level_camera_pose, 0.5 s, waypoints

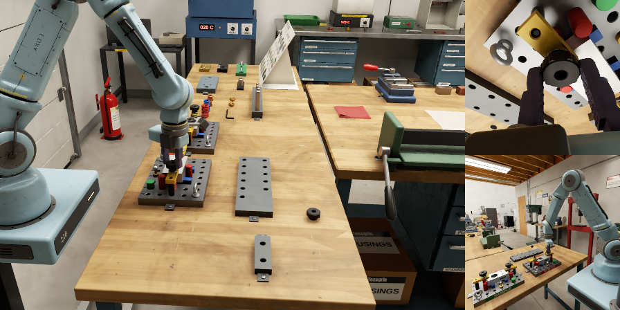R -136 505 945, 1 100 1, -84 0 54, 33. Base. Camera 600, 1 45 89, 100 -2 0
R466626486501600501416500554033 B500500500

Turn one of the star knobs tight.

R464626484500600501462499593001
